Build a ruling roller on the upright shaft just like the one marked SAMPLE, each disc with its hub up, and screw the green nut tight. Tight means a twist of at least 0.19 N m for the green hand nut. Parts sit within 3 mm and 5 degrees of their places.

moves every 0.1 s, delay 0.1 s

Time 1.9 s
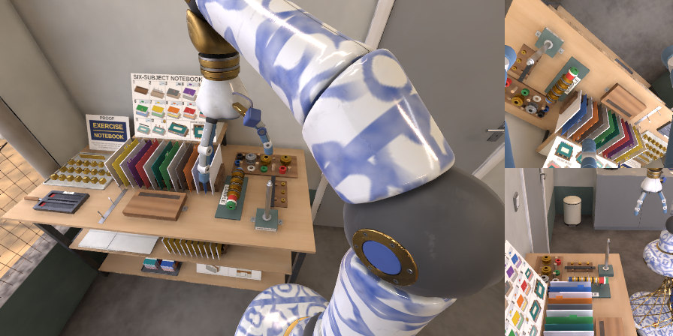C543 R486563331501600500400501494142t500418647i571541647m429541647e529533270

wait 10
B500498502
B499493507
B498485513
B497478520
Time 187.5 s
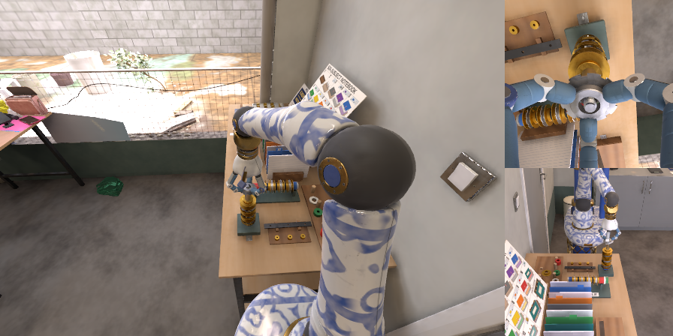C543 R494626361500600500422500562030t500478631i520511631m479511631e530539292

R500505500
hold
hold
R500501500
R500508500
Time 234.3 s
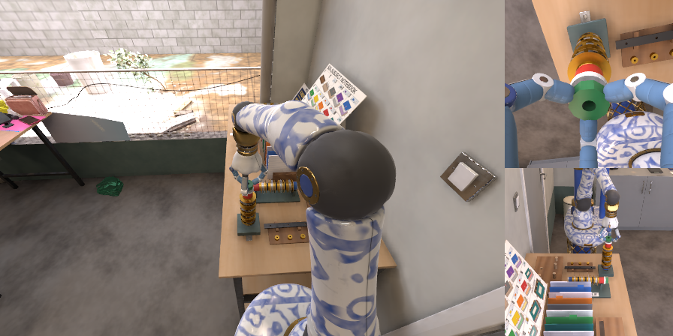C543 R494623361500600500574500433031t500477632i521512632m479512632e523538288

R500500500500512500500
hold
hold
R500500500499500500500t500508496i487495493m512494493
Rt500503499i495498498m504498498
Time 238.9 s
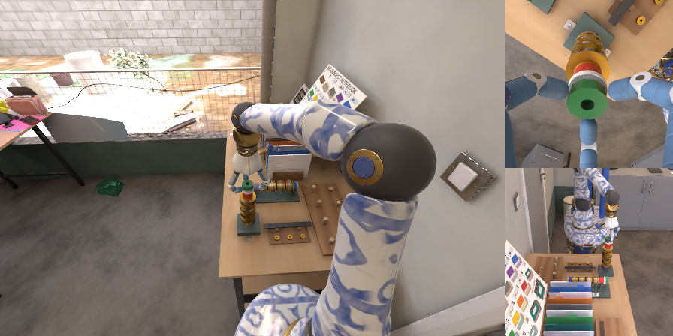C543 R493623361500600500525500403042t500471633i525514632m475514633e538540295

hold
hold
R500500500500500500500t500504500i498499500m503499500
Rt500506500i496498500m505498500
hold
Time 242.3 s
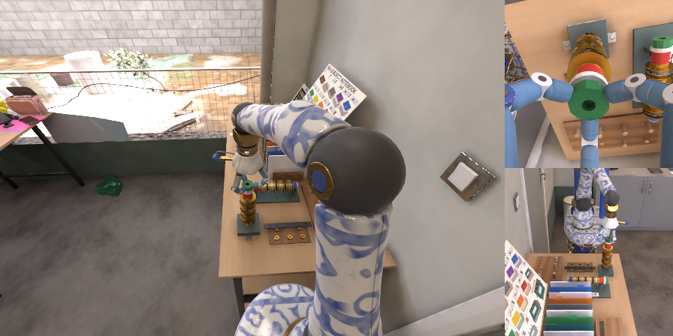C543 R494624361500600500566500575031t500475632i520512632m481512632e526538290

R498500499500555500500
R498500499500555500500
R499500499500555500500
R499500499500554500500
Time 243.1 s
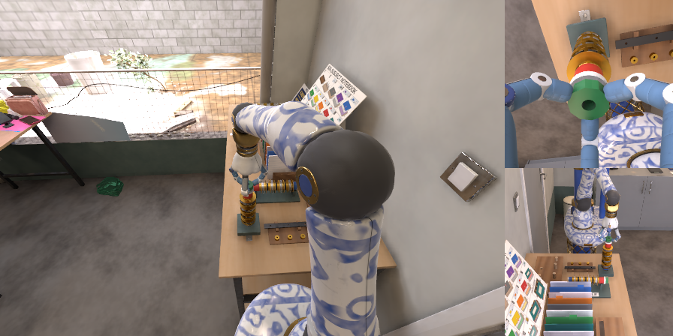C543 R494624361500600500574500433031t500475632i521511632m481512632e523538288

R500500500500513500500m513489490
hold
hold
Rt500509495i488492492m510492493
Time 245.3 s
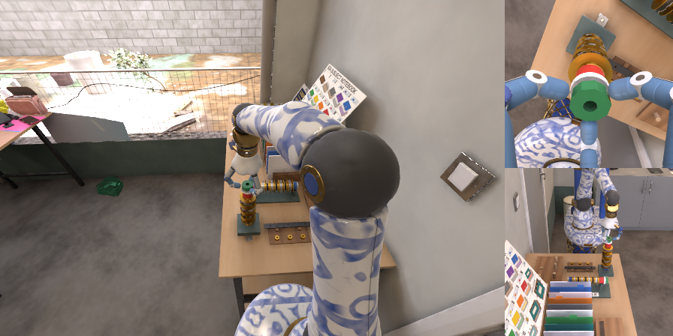C543 R494624361500600500597500526041t500471633i525514632m475514632e524538289

R500500500501445500500e507501503
R500499500500445500500
R500499500500446500500
R500500500500446500500
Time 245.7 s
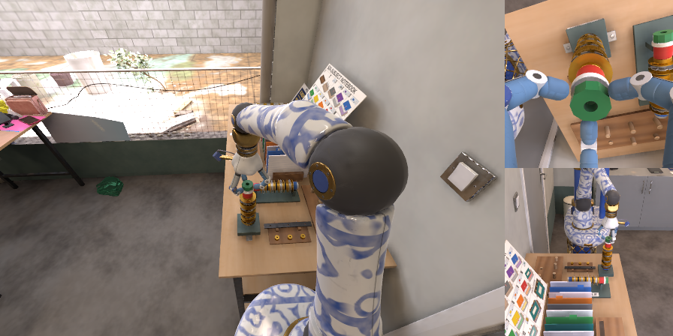C543 R493623361500600500558500582041t500471633i525514632m475514632e526538290

R500500500500445500500
R500500500500445500500
R500500500500445501500
R500500500500445501500
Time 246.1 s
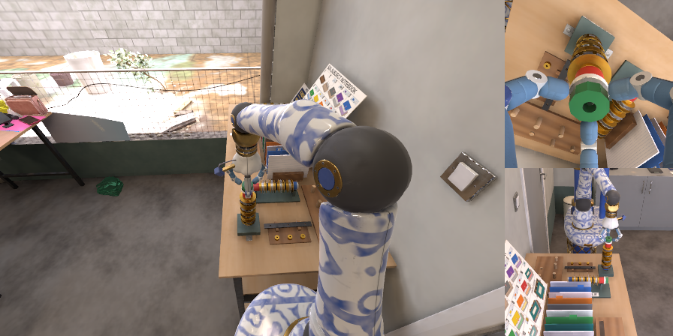C543 R493624361500600500483500598041t500471633i525514632m475514632e528538290

R501500500500445500500
R500500500501445500500
R500499500501445500500
R500499500500446500500
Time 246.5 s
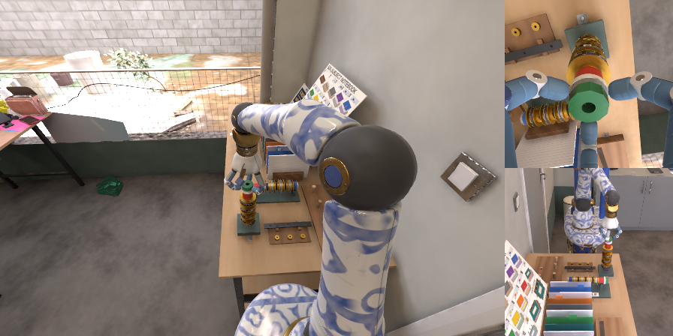C543 R493624361500600500418500557041t500471633i525514632m475514632e530538291

R500500500500446500500
R500500500500445500500
R500500499501445500500
R500500499501445500500
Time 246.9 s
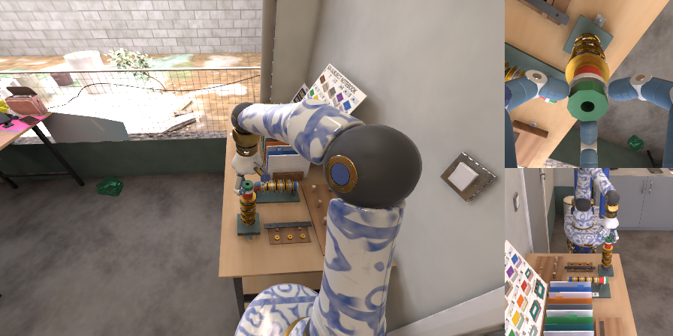C543 R493624361500600500402500482041t500471633i525514632m475514632e532539292

R500500500500445500500
R500500500500445500500
R500500500500445500500
R501499500501445500500e511502505
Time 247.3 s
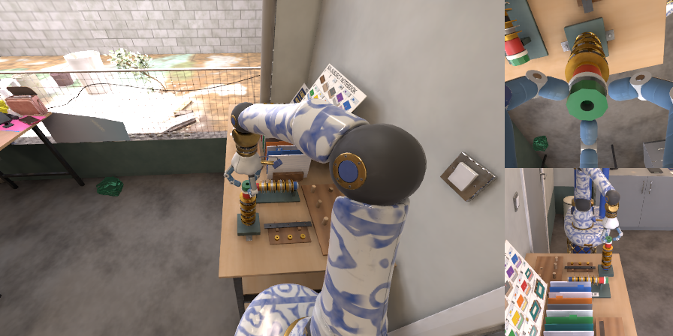C543 R493624361500600500444500417041t500471633i525514632m475514632e534539293

R500500500500445501500
R501500500500449501500
R500500500500468500500
R500500500500488500500
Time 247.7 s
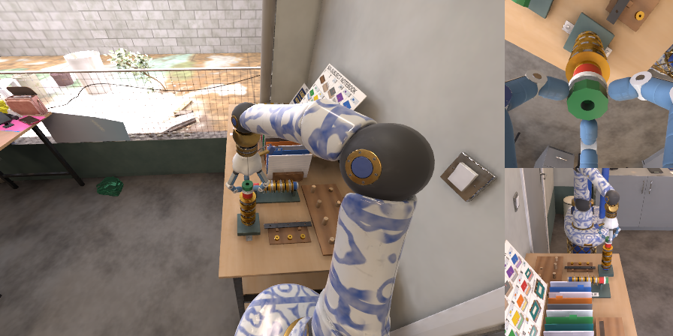C543 R493624361500600500518500402041t500471633i525514632m475514632e539540296

R500500500500498500500
hold
Rt500503500i498499500m502499500
Rt500506500i496498500m504498500
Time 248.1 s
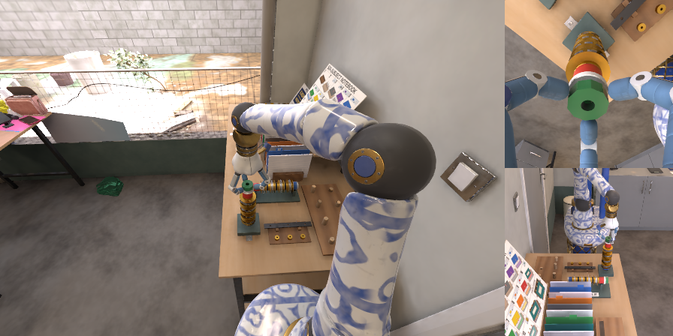C543 R493624361500600500529500404041t500471633i525514632m475514632e539541296

Ri496498500
Rt500499500i496498500m504498500
Rt500499499i499499500m501500500
Rt500504497i494496496m506496497
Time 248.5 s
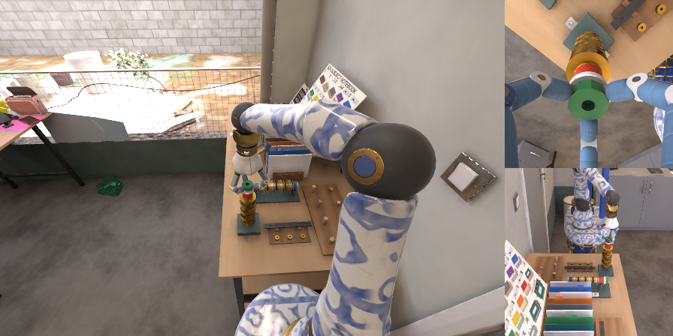C543 R493624361500600500529500404035t500474633i522513633m479512633e539541296

Rt500510494i488493492m511493492
Rt500513493i484491489m515491490
R500499500500504500500t500510495i487492492m512493492
R500499500500522500500t500508497i490494495m509495495
R500499500500542500500
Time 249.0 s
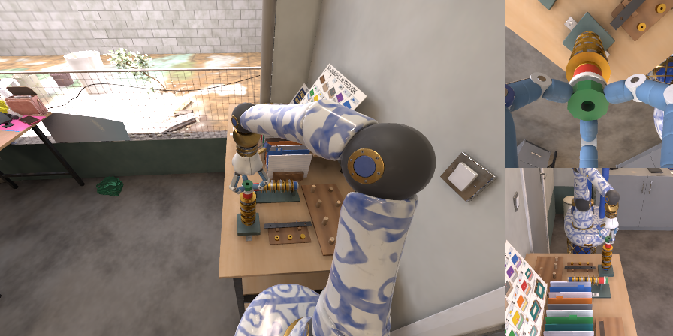C543 R493624361500600500527500404031t500475632i521512632m480511631e539541296

R500499499500552500500t500508496i489493493
R500499499500555500500t500509495i488492492m511493493
R500499499499555500500t500511494i486491491m512492492
R501499499499555500500m513492491
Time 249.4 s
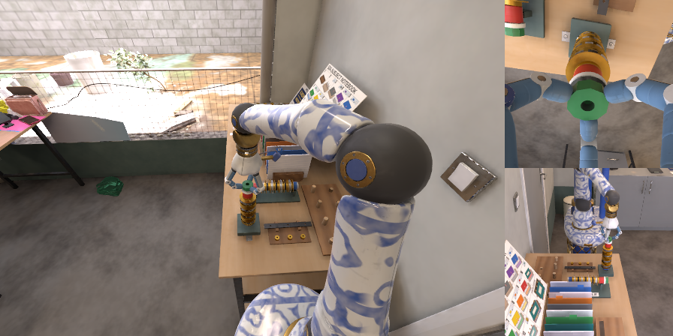C543 R493624361500600501461500408031t500475632i521512632m480511632e536539294

R501499499499555500500
R501499499499555500500
R501499499499555500500
R501499499499555500500
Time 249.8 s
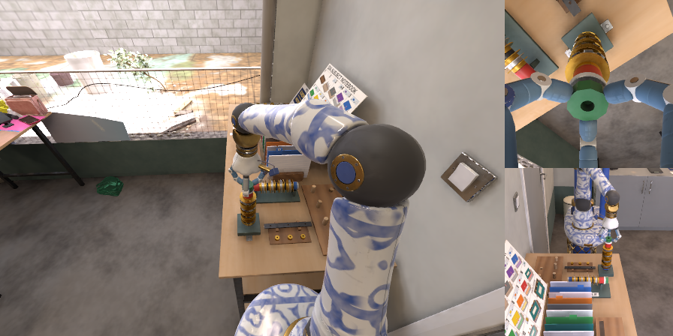C543 R493624361500600500407500463031t500475632i520512632m480511632e533539292

R501499498499555500500
R501499498499555500500
R501499498499555500500
R500499498499555500500i487490490
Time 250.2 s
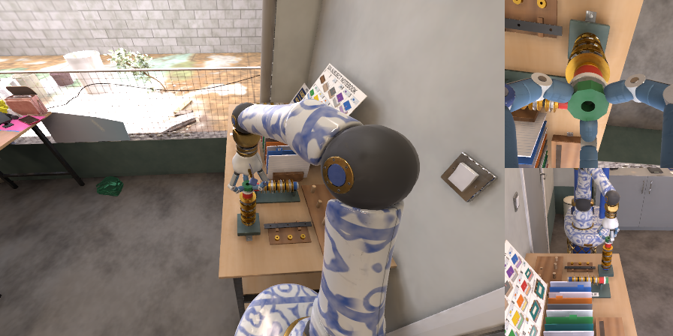C543 R493624361500600500408500540031t500476632i520512632m480511632e531539291

R500499498500555500500
R500499498500555500500
R500499498499555500500
R500499498499555500500
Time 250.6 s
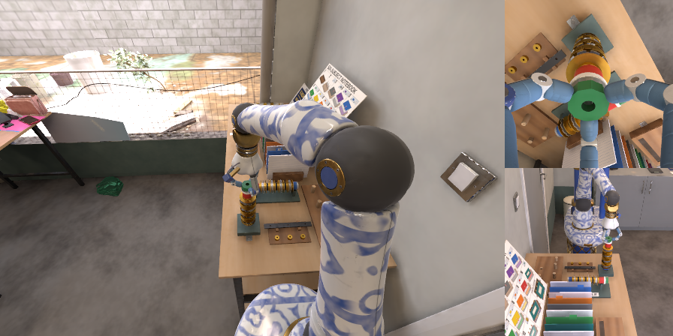C543 R494624361500600501464499593031t500476632i521512632m480512632e528538290

R500499498499555500500
R499499498500555500500
R499499498500555500500
R499499498500554500500
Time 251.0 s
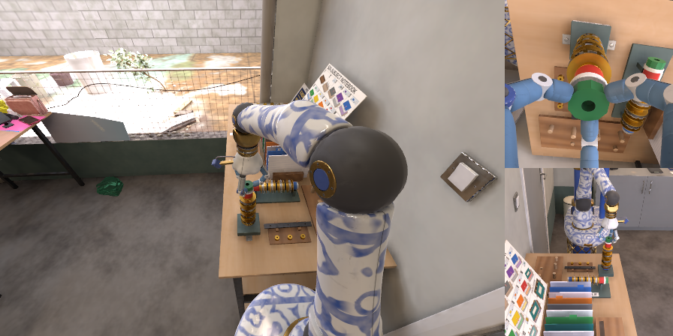C543 R494624361500600500542500591031t500476632i521512632m480512631e526538290

R499499498500554500500
R499499498500555500500
R499499499499555500500
R499499499499555500500
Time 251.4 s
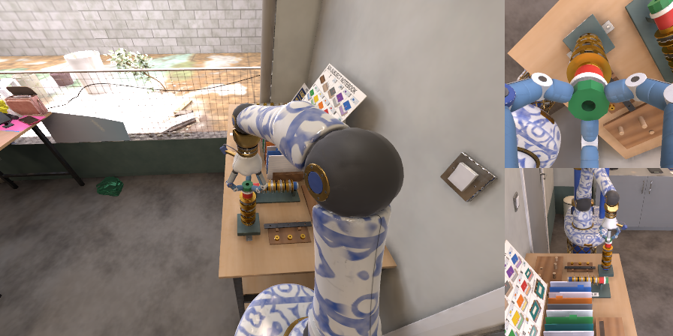C543 R494624361500600500594500534031t500476632i521512632m481512631e525538289

R499499499500555500500
R499499499500555500500
R499499499499555500500
R499499500499551499500i485490490m512490492
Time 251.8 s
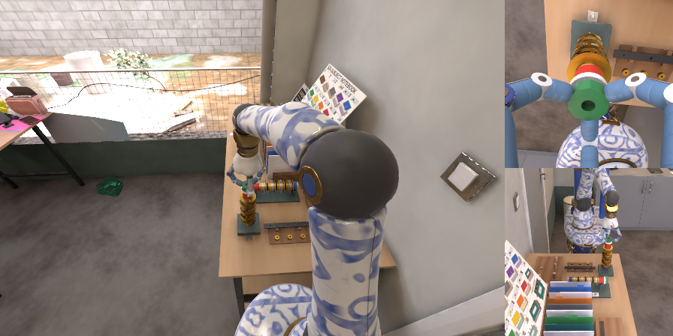C543 R494624361499600500590501457031t500476632i521512632m481512631e523538288

R499499500500533499500
R499499500500513500500
hold
hold
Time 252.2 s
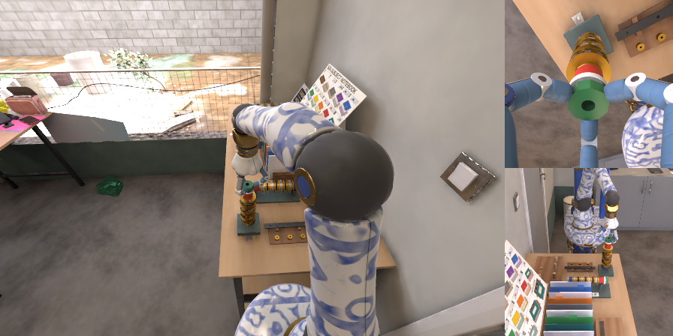C543 R494624361500600500559500419031t500475632i521511632m481512632e522538288

Rt500508496i489492493m509492494
Rt500503499i496497498m503497498
Rt500499500i500500501m500501500
Rt500499500i501501500m499501500
R500500500t500498500i501501500m498501500
Rt500497499i501501499
Ri502501499m497501499
Rt500498500m498501500
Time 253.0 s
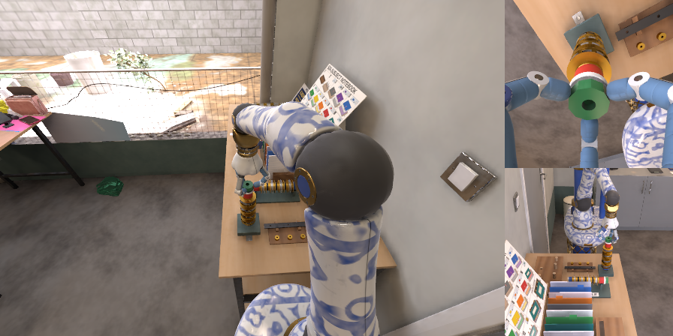C543 R493624361500600500559500420037t500472632i524513632m479513632e522538288

Rm498501500
Rm498501501
R500500500500496500500i500500501
R500500500500478500500
R500499500500458500500
